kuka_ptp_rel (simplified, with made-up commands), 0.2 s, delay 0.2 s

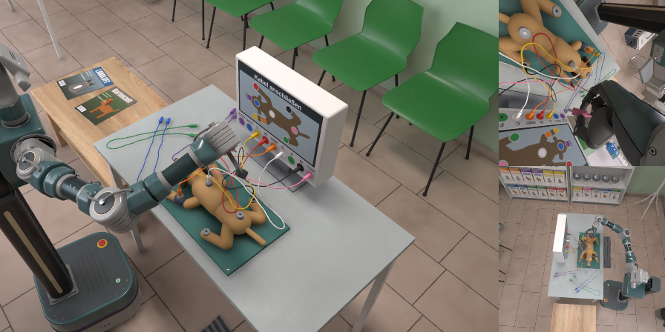R joints 116 68 -92 66 -52 97 6, 571 -386 300, 76 46 -46, -64 40 -66, 2, tips 17 33 107, 19 56 108, 7 45 63, -10 43 56, -22 42 51. Torso joints 575. Base. Camera 146 -1198 1209, 35 58 -74, 86 -51 0

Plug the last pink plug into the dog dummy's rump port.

PTP_REL {A1 -2.03, A2 1.16, A3 0.34, A4 -3.55, A5 4.14, A6 0.18, A7 2.85}
GRIP(0.0)
